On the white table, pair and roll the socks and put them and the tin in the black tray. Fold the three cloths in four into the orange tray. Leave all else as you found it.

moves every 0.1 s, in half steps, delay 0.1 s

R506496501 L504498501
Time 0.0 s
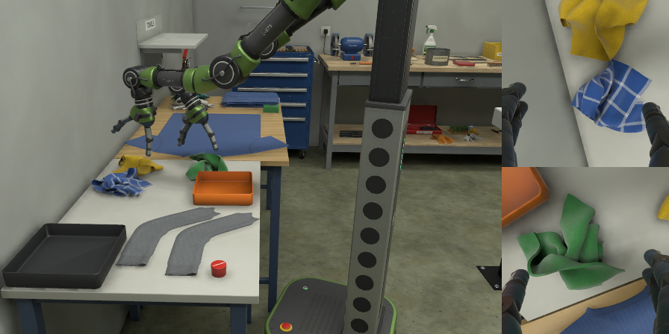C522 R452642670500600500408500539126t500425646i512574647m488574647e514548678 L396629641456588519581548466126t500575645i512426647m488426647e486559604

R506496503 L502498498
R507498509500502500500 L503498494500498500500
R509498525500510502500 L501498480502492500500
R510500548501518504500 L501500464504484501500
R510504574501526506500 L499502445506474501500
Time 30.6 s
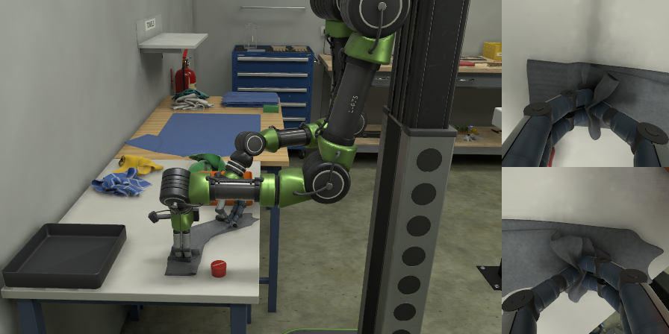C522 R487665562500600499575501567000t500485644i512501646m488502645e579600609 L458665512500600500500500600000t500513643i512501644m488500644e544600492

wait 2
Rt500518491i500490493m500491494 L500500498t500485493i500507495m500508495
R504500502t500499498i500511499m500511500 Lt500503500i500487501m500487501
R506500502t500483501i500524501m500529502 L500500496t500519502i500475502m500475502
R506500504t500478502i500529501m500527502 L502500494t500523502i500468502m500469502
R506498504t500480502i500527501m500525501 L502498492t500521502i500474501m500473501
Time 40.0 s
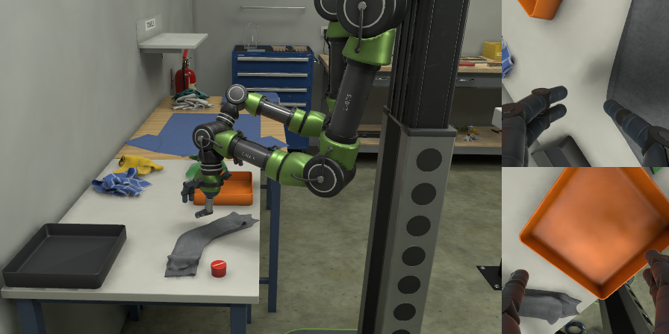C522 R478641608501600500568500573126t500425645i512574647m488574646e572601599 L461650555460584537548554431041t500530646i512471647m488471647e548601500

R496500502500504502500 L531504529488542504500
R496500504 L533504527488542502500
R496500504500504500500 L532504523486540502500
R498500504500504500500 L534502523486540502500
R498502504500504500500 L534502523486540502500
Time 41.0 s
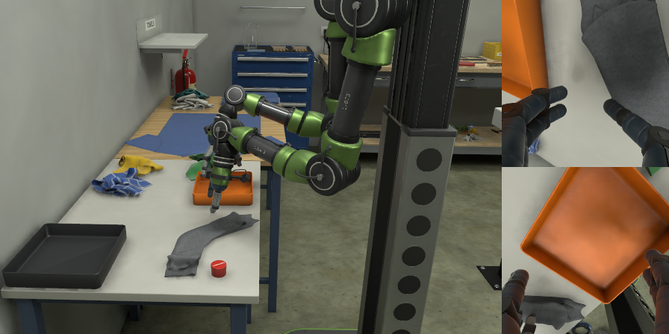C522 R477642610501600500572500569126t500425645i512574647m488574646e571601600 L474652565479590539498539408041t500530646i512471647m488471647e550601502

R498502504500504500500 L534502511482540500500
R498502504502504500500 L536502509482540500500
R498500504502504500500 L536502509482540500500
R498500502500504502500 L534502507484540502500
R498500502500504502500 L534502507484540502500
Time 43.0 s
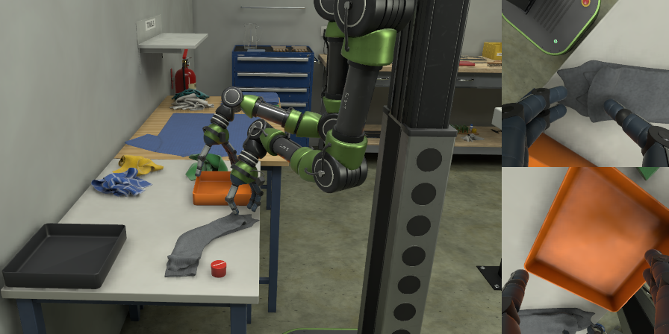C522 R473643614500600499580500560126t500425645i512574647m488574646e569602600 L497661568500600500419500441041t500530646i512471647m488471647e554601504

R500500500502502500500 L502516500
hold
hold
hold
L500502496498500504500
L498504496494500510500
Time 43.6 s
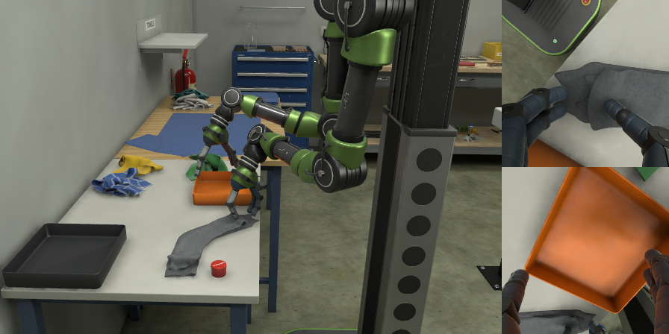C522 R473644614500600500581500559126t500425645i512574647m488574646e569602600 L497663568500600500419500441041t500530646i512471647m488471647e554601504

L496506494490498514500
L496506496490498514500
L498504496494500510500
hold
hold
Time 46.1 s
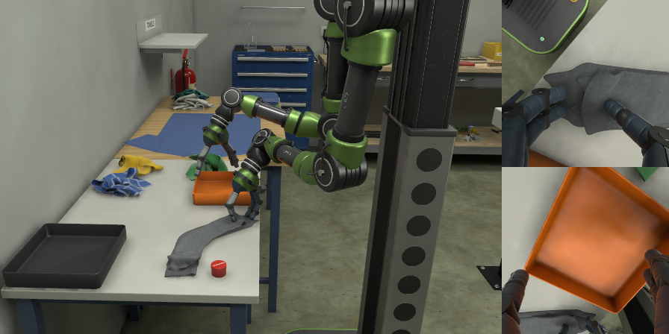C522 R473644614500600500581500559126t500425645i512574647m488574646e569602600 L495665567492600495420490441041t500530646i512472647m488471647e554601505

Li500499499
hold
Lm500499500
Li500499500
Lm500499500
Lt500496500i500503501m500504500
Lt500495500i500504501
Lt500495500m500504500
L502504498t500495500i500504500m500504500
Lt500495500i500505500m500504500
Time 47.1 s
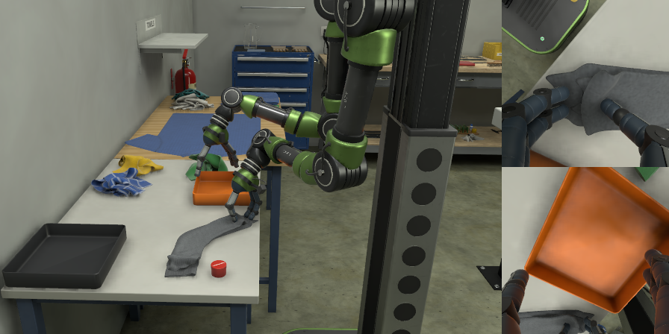C522 R473644614500600500581500559126t500425645i512574647m488574646e569602600 L495665567492600495420490441034t500525646i512474646m488475646e554601505

Lt500495500m500504500
Lt500495500i500504501m500504501
Lt500495500i500504501m500504501
Lt500495500i500504501m500504501
Lt500495500i500505500m500505500
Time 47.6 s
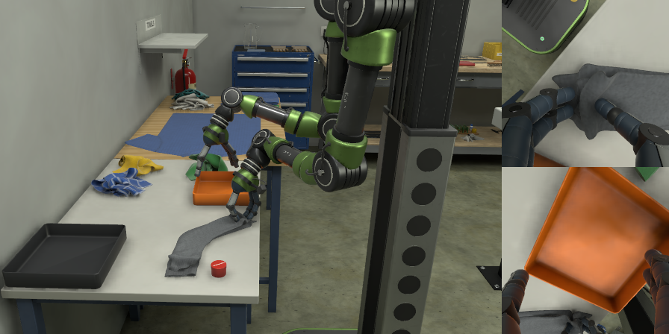C522 R473644614500600500581500559126t500425645i512574647m488574646e569602600 L495665567492600495420490441021t500519646i512480646m488480647e554601505

Lt500494500i500505500m500505500
Lt500494500i500505500m500505500
Lt500494500i500505500m500505500
L504504498t500494500i500505500m500505500
Lt500494500i500505500m500505500
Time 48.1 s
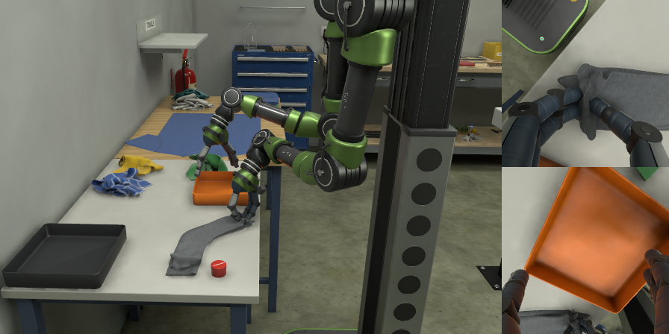C522 R473644614500600500581500559126t500425645i512574647m488574646e569602600 L495665567492599495420490441006t500511646i512488647m488488647e554601505

Li500505500m500505500
Lt500499499i500506500m500506500
L502504498i500507499m500507499
Li500507499m500507499
L502502498i500507499m500507499
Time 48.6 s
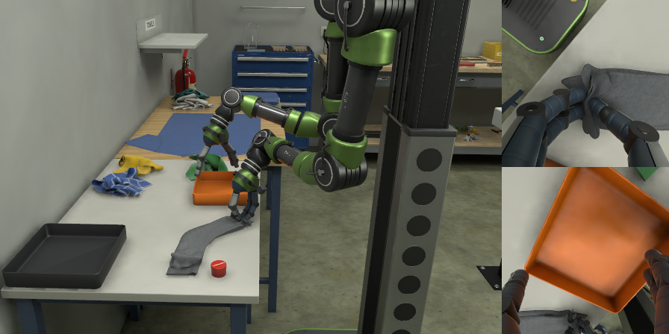C522 R473644614500600500581500559126t500425645i512574647m488574646e569602600 L495665567491599494420490441001t500511646i512493648m488493648e554601505

Li500507499m500507499
Lt500492497i500506497m500506497
L502504498t500481491i500513493m500514493
Lt500472484i500520488m500521488
Lt500470482i500522487m500522487
Lt500471483i500522488
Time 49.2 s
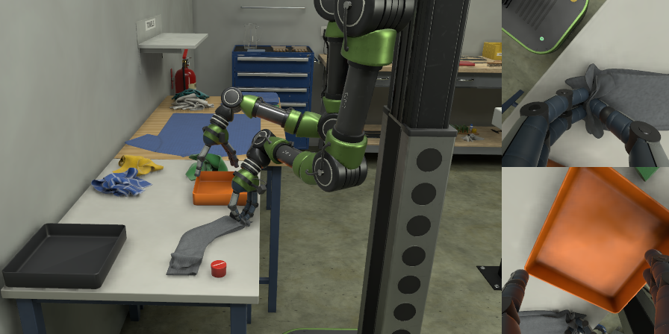C522 R473644614500600500581500559126t500425645i512574647m488574646e569602600 L495666567491599494420490441000t500510645i512496646m488496647e554601505

L502502498t500472484
hold
hold
L502504498
hold
hold
hold
L502502498
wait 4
L502504498
hold
hold
L502502498500498498500
L502500496502500496500
L500492496506500490500
L496486494512500484500
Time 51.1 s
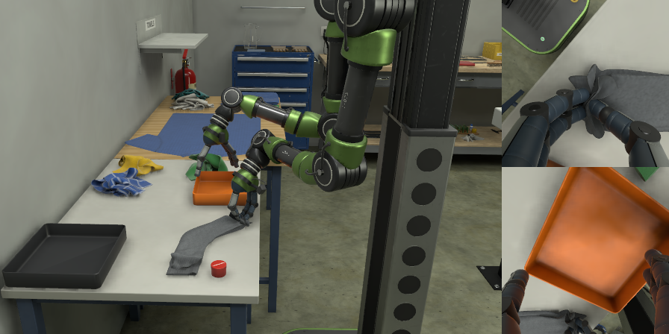C522 R473644614500600500581500559126t500425645i512574647m488574646e569602600 L495665567494600495420492441000t500510645i512496646m488496647e554601505

L494480492516500478500
L492476490519500474500
L490476490521500472500
L488478490523500470500
L488482490523500470500
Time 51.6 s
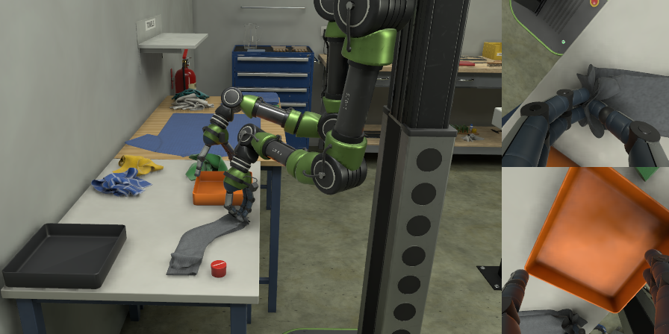C522 R473644614500600500581500559126t500425645i512574647m488574646e569602600 L493661566513599509420516441000t500510645i512496646m488495647e553601502

L486484488523500470500
L486486488523500470500
L484488486523500470500
L484490486521500470500
L484492484521500470500
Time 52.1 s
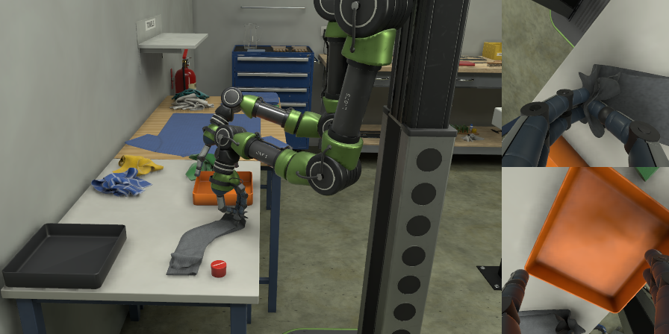C522 R473644614500600500581500559126t500425645i512574647m488574646e569602600 L491658564532591524426540446000t500509645i512496646m488495647e550601502

L484492484521500470500
L484492484523500470500
L482496484523500470500
L482502484523500468500
L480504484521500470500
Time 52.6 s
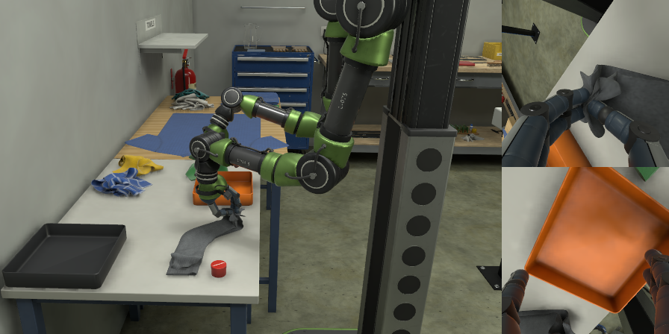C522 R473644614500600500581500559126t500425645i512574647m488574646e569602600 L487657561552577538438564455000t500509645i512496646m488495647e544600503

L482508484521500470500
L480510484521500472500
L482514482521500472500
L482516484520500476500
L486518486516498480500
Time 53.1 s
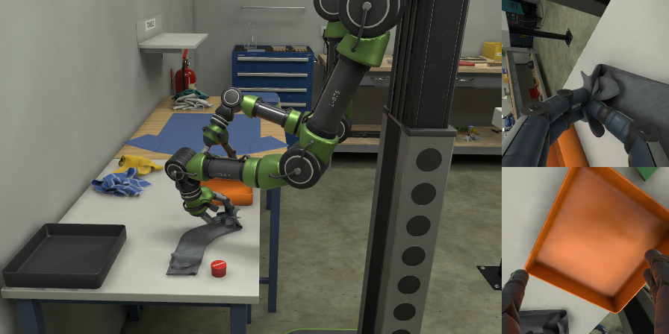C522 R473644614500600500581500559126t500425645i512574647m488574646e569602600 L483659558568554549457584468000t500509645i512496646m488495647e531596504

L490512490510498488500
L496508494506500492500
hold
L500500498
hold
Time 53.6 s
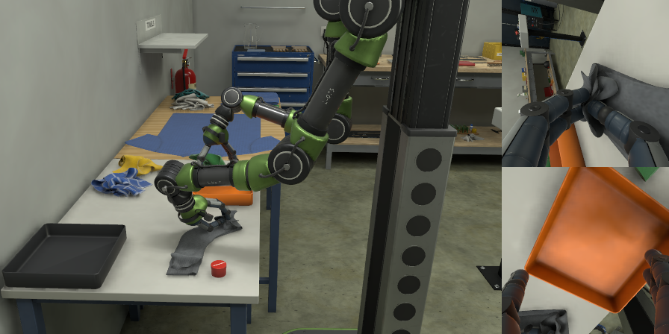C522 R473644614500600500581500559126t500425645i512574647m488574646e569602600 L482661557571547552462588472000t500509645i512496646m488495647e526594504

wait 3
L504496500t500474485i500521489m500522488
L506492502t500483490i500512493m500513492
L506490502t500501498i500495498m500496498
L506490502t500514501i500483500m500484500
L506490502t500517501i500481500m500482500
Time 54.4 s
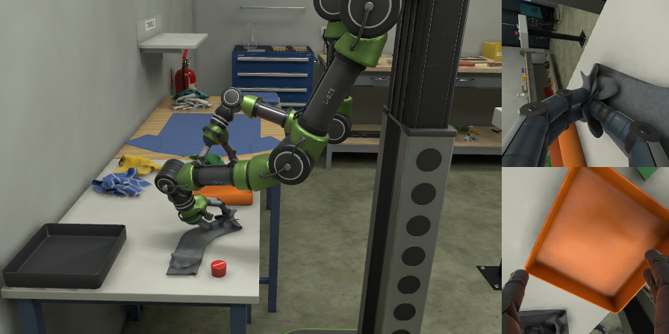C522 R473644614500600500581500559126t500425645i512574647m488574646e569602600 L482660557571547552462588472000t500509644i512494646m488493647e527594504

L506488502t500516502i500483501m500484500
L506488502t500506501i500493501m500493500
L504490502t500501500
L500492498i500501500m500501500
L496494494m500501500
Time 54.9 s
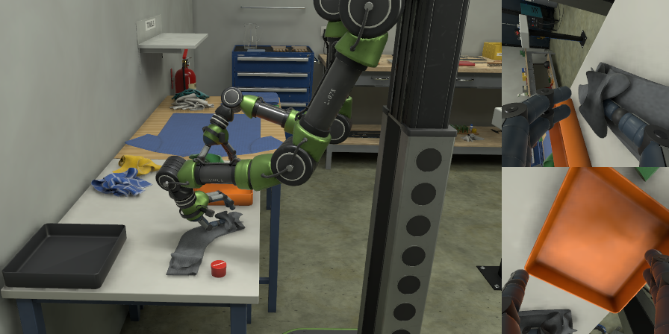C522 R473644614500600500581500559126t500425645i512574647m488574646e569602600 L483658558571547552462588472032t500525646i512476647m488476646e528595504

L486494488
L480494482
L474494479
L474492479498500502500
L480488482492500510500
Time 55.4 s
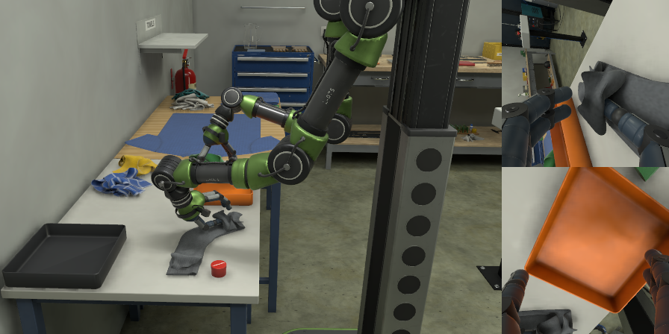C522 R473644614500600500581500559126t500425645i512574647m488574646e569602600 L479657555571547552462588472030t500524645i512477647m488477646e526594504

L490482490486500518500
L496480496481500526500
L500478498477500532500
L502476498477500534500
L504474500477500534500
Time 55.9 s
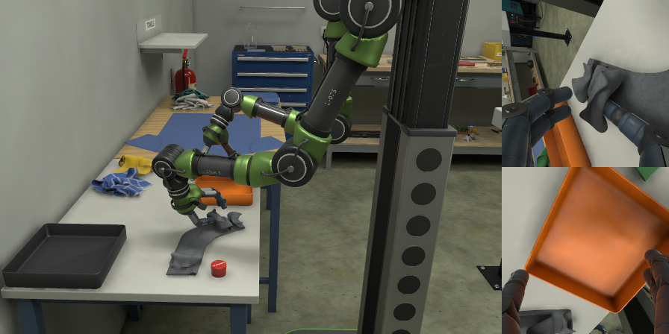C522 R473644614500600500581500559126t500425645i512574647m488574646e569602600 L476654553562564545449577462030t500524645i512477647m488477646e532596503

L506476502477500534500
L508478504475500534500
L516482512475500534500
L526486517475500533500
L532490521475500533500
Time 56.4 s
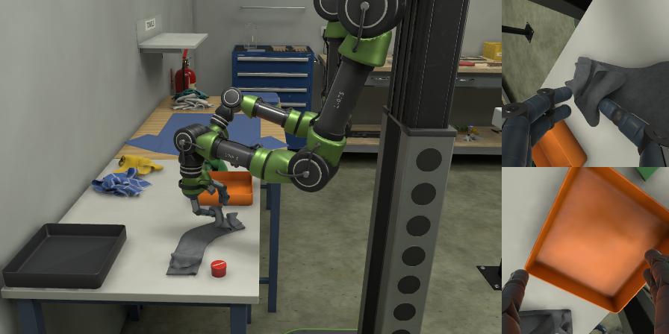C522 R473644614501600500581499559126t500425645i512574647m488574646e569602600 L477650553545583533433556451030t500524645i512477647m488477646e540599503

L534490523475500533500
L534492523477500534500
L532492523477500532500
L528494517481500528500
L522494514486500520500
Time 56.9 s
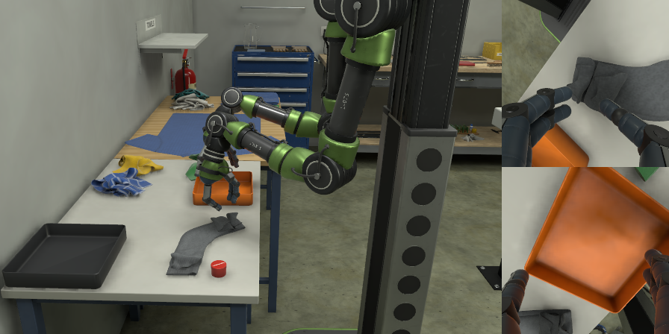C522 R473644614500600500581499559126t500425645i512574647m488574646e569602600 L483649558523596517423528443030t500524645i512477647m488477646e549600503

L514496506492500512500
hold
hold
hold
L502502500498500502500t500505500i500495500m500495500
L504506502496502506500t500509500i500491500m500491500
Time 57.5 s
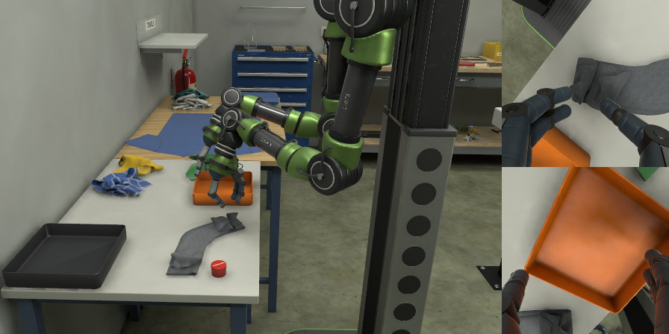C522 R473644614500600500581500559126t500425645i512574647m488574646e569602600 L485648560514599510421517441030t500524645i512477647m488477646e551601502

L508516506490502514500
L512524506484502520500
L514530510481500526500
L514534510481500528500
L514534510481502528500
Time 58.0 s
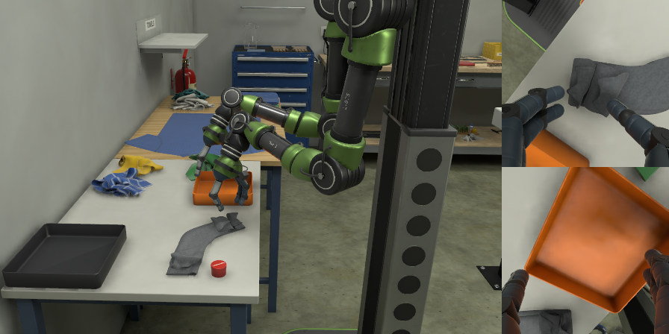C522 R473644614500600500581500559126t500425645i512574647m488574646e569602600 L486652561503600502419504441048t500533645i512468647m488468647e552601503

L512534508482502524500
L510530504488500518500
L506528502494500510500
L504526500
L502526500
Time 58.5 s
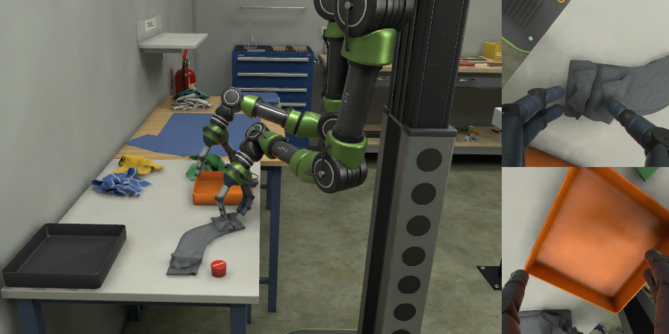C522 R473644614500600500581500559126t500425645i512574647m488574646e569602600 L488659562487599491420484442048t500533645i512468647m488468647e554601504

L502524500
L502524498
L502518498
L502512498
hold
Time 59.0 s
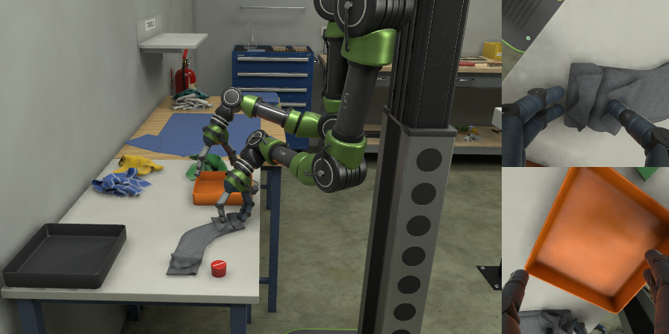C522 R473644614500600500581500559126t500425645i512574647m488574646e569602600 L488664562487599491420484442048t500533645i512468647m488468647e554601504

hold
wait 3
L498500498498498502500t500495500i500505500m500505500
L496500496496498504500
L494500494496498506500i500505500
L496500494496500506500t500495500i500505500m500505500
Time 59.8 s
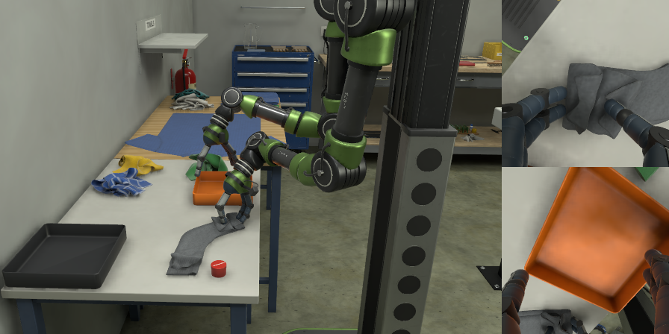C522 R473644614500600500581500559126t500425645i512574647m488574646e569602600 L487665562485598489421482442040t500529645i512472647m488472646e553601505

L496500494496500506500t500495500i500505500m500505500
L496500494494500506500t500495500i500505500m500505500
L496500494494500508500t500495500i500505500m500505500
L496500494494500510500t500495500i500505500m500505500
L496500494494500510500t500495500i500505500m500504500
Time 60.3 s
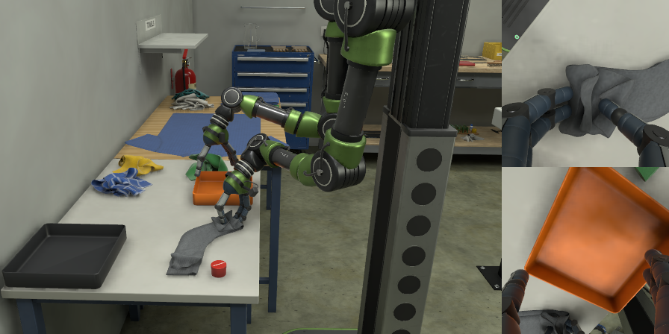C522 R473644614500600500581500559126t500425645i512574647m488574646e569602600 L486665561481597486422476442027t500523645i512478646m488478646e553600505

L496500494492500512500t500495500i500505500m500505500
L496500494490500514500t500495500i500505500m500504500
L498500496488500514500t500495500i500505500m500504500
L498500498492500510500t500495500i500505500m500505500
L500500498t500495500i500505500
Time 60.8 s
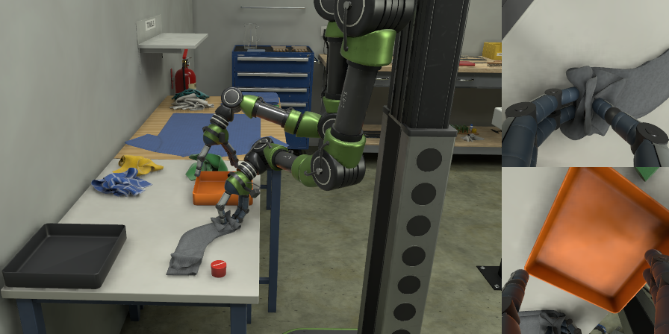C522 R473644614500600500581500559126t500425645i512574647m488574646e569602600 L485665560472594479424465444014t500516645i512485647m488484646e553600506

Lt500495500i500505500m500505500
Lt500495500i500505500m500505500
Lt500495500i500506500m500505500
Lt500494500i500506500m500505500
Lt500493499i500507499m500506499
Lt500498499i500508499m500507499
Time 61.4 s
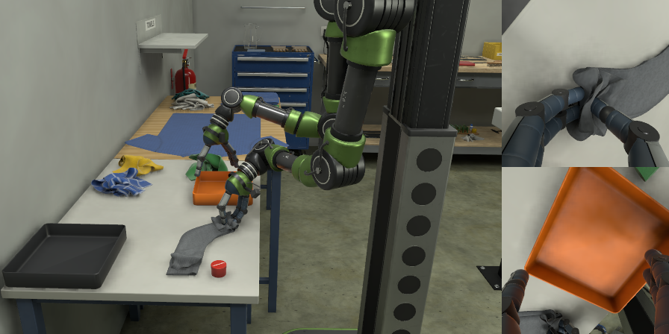C522 R473644614500600500581500559126t500425645i512574647m488574646e569602600 L485665560471593478425464445003t500511647i512491648m488490648e553600507

Li500509498m500507499
Li500504498m500507499
Lm500508499
Lt500493497i500506497m500504498
Lt500489496i500509497m500506497
Lt500486494i500512496m500508495
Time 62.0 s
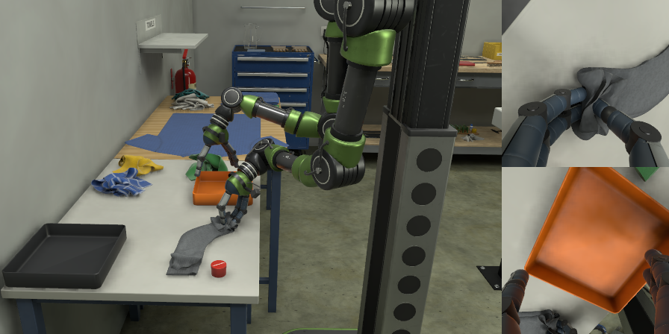C522 R473644614500600500581500559126t500425645i512574647m488574646e569602600 L485665560471593478425464445002t500513647i512493648m488493648e553600507

Lt500486494i500512495m500509495
hold
Lm500509496
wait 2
L500496498504500496500
L498494498510500488500
L496490496516502480500
L496488494521502472500
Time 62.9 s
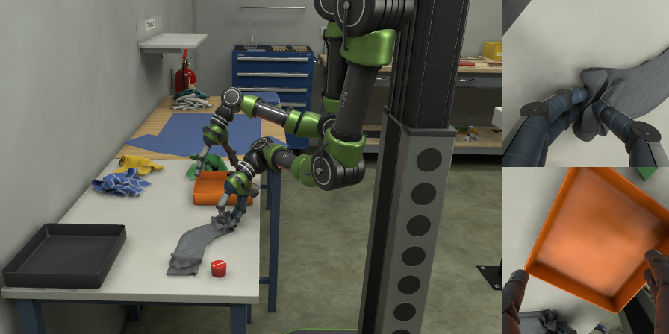C522 R473644614500600500581500559126t500425645i512574647m488574646e569602600 L484664560477596482423471443001t500512646i512494648m488493647e553600506

L496488492523500468500
L494486492525500466500
L492486494525500466500
L492486492527500465500
L492488492527500465500
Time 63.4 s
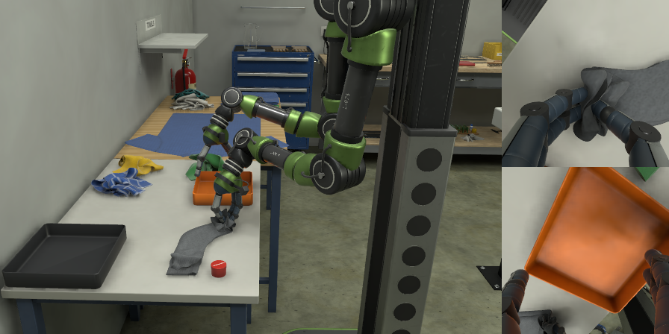C522 R473644614500600500581500559126t500425645i512574647m488574646e569602600 L484662559499600498419498441001t500512646i512494648m488493647e553601503

L492488492527500465500
L490488492525500466500
L490490490525500466500
L490492490525500464500
L490494490525500464500
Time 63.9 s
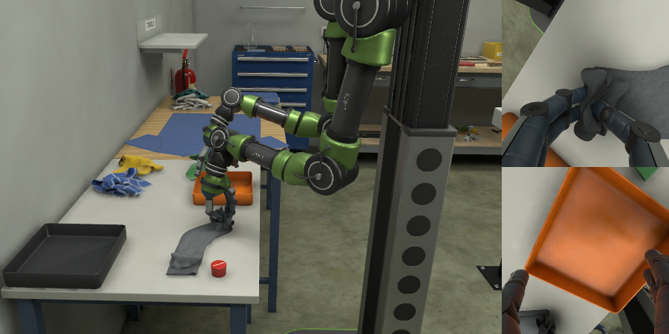C522 R473644614500600500581500559126t500425645i512574647m488574646e569602600 L482660558524595518423530444001t500511646i512494648m488493647e549600502

L488494490525500466500
L488498490525500466500
L488498490527500465500
L490500488527500465500
L488502488525500466500
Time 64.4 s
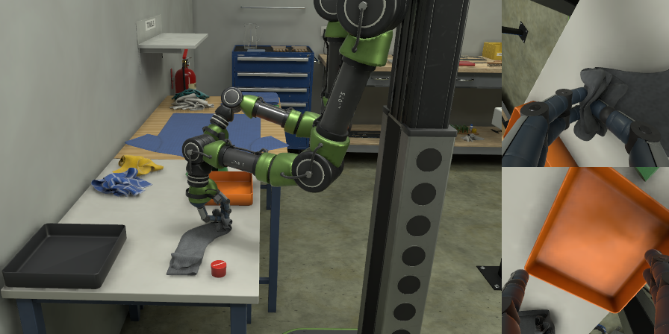C522 R473644614500600500581500559126t500425645i512574647m488574646e569602600 L480659556550579536436562454001t500511646i512494648m488493647e539598503

L488504488525500466500
L488504490523500466500
L488506490523500470500
L492504490518500476500
L494504492512500484500
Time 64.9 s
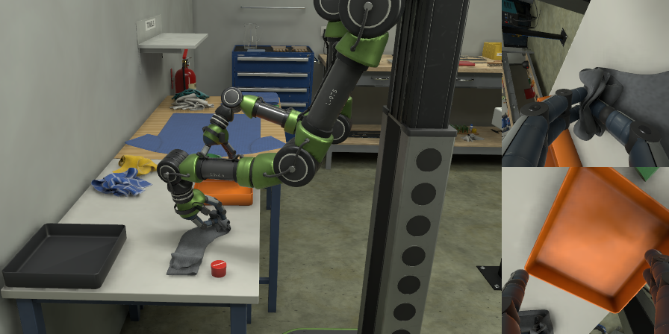C522 R473644614500600500581500559126t500425645i512574647m488574646e569602600 L477660554565559547452581465000t500511646i512494648m488493647e530596504

L498502496506500492500
hold
hold
hold
L502498498492500510500t500490496i500510495m500508496
L502498498484500522500t500499498i500499498m500499498
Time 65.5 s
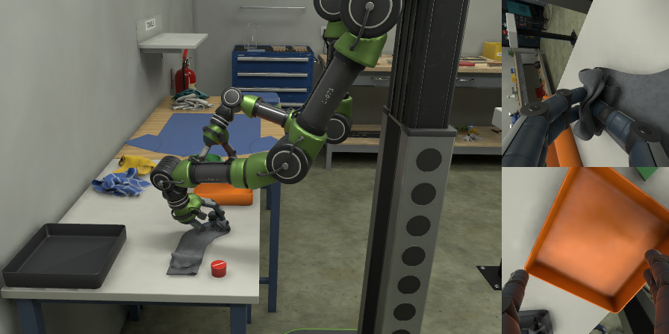C522 R473644614500600500581500559126t500425645i512574647m488574646e569602600 L477660554568554550457584468000t500511646i512494648m488493647e525594504

L502498498479500530500t500512500i500486499m500486499
L502498500479500532500t500518500i500481498m500480499
L502498498479500532500t500519500i500479499m500480500
L502498498477500532500t500511500i500487500m500488500
L500498498477500532500t500506500i500495500m500496500
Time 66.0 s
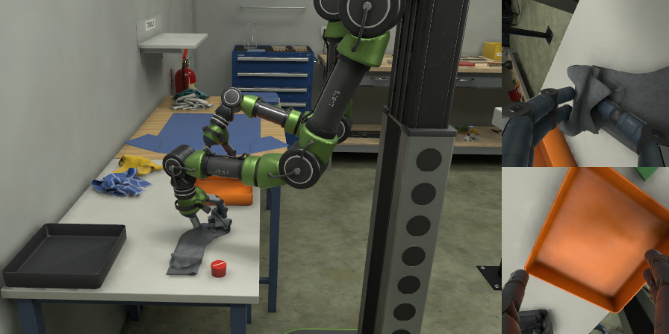C522 R473644614500600500581500559126t500425645i512574647m488574646e569602600 L476661554556572541442570458031t500525645i512477646m488476647e534597504

L498500496477498534500t500505501
L496500496475500534500
L496498494475500534500t500504501
L496498494477500532500
L496498494479500532500
